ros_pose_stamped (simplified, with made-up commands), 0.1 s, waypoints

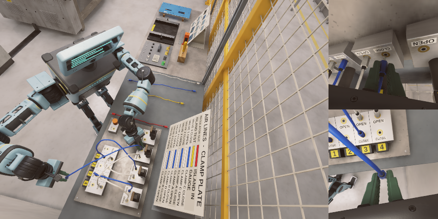R 506 -453 160, 23 15 -96, 58 -82 1, 15. L 646 -72 90, 57 -5 -82, 8 100 0, 15. Base. Camera 879 -272 1062, -28 45 -85, 73 67 11
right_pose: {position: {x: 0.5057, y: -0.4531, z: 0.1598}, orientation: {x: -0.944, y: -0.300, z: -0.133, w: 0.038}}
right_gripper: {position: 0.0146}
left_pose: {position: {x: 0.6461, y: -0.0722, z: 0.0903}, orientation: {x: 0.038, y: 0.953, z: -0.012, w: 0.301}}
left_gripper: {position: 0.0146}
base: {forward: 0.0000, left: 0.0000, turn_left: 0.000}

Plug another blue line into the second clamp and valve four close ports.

right_pose: {position: {x: 0.5051, y: -0.4535, z: 0.1599}, orientation: {x: -0.943, y: -0.304, z: -0.127, w: 0.039}}
right_gripper: {position: 0.0000}
left_pose: {position: {x: 0.6460, y: -0.0724, z: 0.0809}, orientation: {x: 0.039, y: 0.953, z: -0.013, w: 0.300}}
left_gripper: {position: 0.0000}
base: {forward: 0.0000, left: 0.0002, turn_left: 0.000}
